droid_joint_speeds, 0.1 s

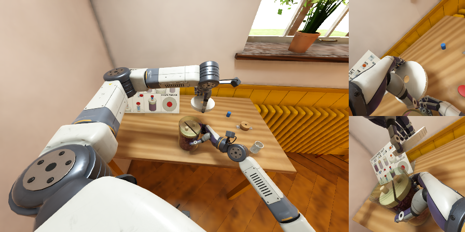R joints 39 15 -61 91 82 -29 37, 469 191 92, -43 85 -31, 89 45 1, 96, tips 15 -17 119, 21 106 124, 4 105 125, -12 102 122, -28 102 104. L joints 88 44 -81 106 53 -95 84, 597 206 203, 1 0 -100, -90 -44 -1, 96, tips 14 20 118, 21 -109 122, 4 -109 124, -12 -106 121, -28 -102 104. Torso joints 658. Base. Head 36 44. Camera 117 48 573, 58 42 -70, 58 -81 0

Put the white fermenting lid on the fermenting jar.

[0.00, 0.00, 0.00, 0.00, 0.00, 0.00, 0.00, 0.04, 0.000, 0.000, 0.000, 0.000, 0.000, 0.000, 0.000, 0.000, 0.000, 0.000, 0.000, 0.000, 0.000, 0.000, 0.000, 0.01, -0.11, 0.06, 0.23, 0.05, -0.66, 0.82, 0.00, 0.000, 0.000, 0.000, 0.000, 0.000, 0.000, 0.000, 0.000, 0.000, 0.000, 0.000, 0.000, 0.000, 0.000, 0.000, 0.001, 0.000, 0.000, 0.00, 0.00, 0.00]
